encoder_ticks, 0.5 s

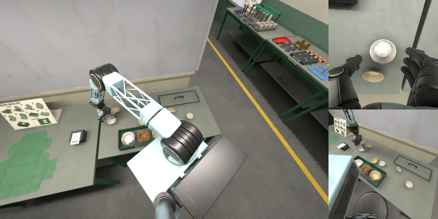R joints -7 78 11 72 -21 31 -32, 808 193 99, 1 1 -100, 51 86 2, 114, tips 0 -70 176, 30 67 178, 0 68 178, -30 66 178. Torso joints 867. Base. Camera -8 158 1184, 40 -35 -85, -66 -75 0
1965,2940,2178,2864,1813,2401,1683,114,0,-70,176,30,67,178,0,68,178,-30,66,178,867,0,0,2048

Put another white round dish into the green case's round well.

1960,2979,2175,2829,1812,2395,1682,104,0,-65,176,30,62,178,0,62,178,-30,61,178,867,0,0,2048
